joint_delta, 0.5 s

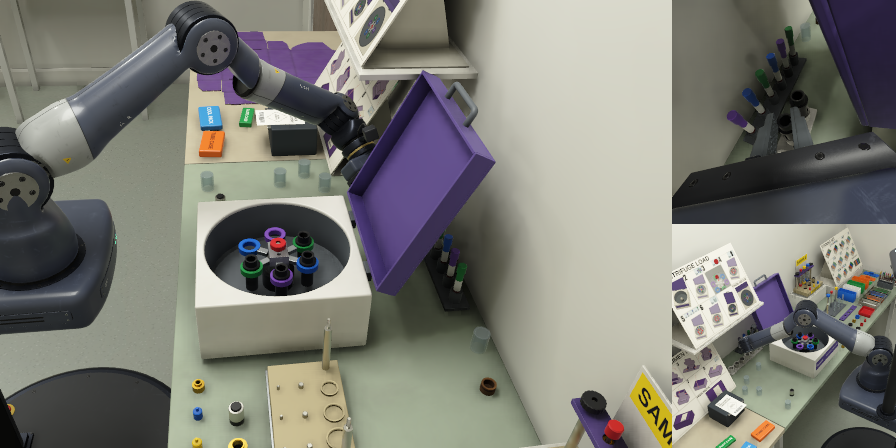R joints -23 69 53 -64 66 -68, 715 78 85, 46 -70 -55, -84 -55 1, 20. Torso joints 494. Base. Camera 400 -862 792, 16 78 -61, 99 -16 6

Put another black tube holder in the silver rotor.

R452410575523544506494 B500500500
